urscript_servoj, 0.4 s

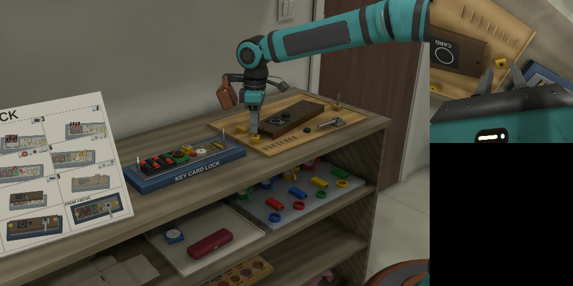R joints -2 2 106 0 72 -22, 663 18 63, 0 0 -100, -40 92 0, 38. Base. Camera 32 1051 592, 54 -72 -43, -81 -59 -4
servoj([-0.0300, 0.0312, 1.8494, 0.0003, 1.2606, -0.3809])
rq_move(167)
set_base([0.000, 0.000, 0.0000])

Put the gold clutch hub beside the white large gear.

servoj([-0.0303, 0.0342, 1.8629, -0.0019, 1.2431, -0.3821])
set_base([0.000, 0.000, -0.0001])
